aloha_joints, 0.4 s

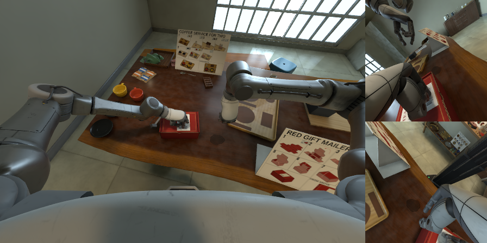R joints 57 58 -66 131 83 -91 -97, 494 -204 234, 47 0 -88, -88 0 -47, 7, tips 16 34 134, 17 67 135, 7 47 80, -11 43 72. L joints 60 43 -101 90 -33 14 88, 510 -1 95, 1 -24 -97, -3 97 -24, 0, tips 22 -48 87, 19 -51 134, 7 -47 80, -11 -44 72. Torso joints 820. Base. Head 0 57. Camera 126 0 754, 54 0 -84, 0 -100 0
[1.049, 0.743, -1.756, 1.567, -0.567, 0.252, 1.539, 0.00, 0.022, -0.048, 0.087, 0.019, -0.051, 0.134, 0.007, -0.047, 0.080, -0.011, -0.044, 0.072, 1.001, 1.020, -1.145, 2.295, 1.457, -1.585, -1.692, 0.06, 0.016, 0.034, 0.134, 0.017, 0.067, 0.135, 0.007, 0.047, 0.080, -0.011, 0.043, 0.072, 0.820, 0.000, 0.000, 0.000, 0.000, 0.998]

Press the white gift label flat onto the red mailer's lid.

[1.072, 0.701, -1.775, 1.554, -0.562, 0.227, 1.563, 0.00, 0.023, -0.048, 0.087, 0.018, -0.056, 0.136, 0.007, -0.047, 0.080, -0.011, -0.044, 0.072, 1.000, 1.020, -1.145, 2.295, 1.457, -1.584, -1.692, 0.15, 0.015, 0.026, 0.134, 0.016, 0.074, 0.135, 0.007, 0.047, 0.080, -0.011, 0.043, 0.072, 0.819, 0.000, 0.000, 0.000, 0.002, 0.997]
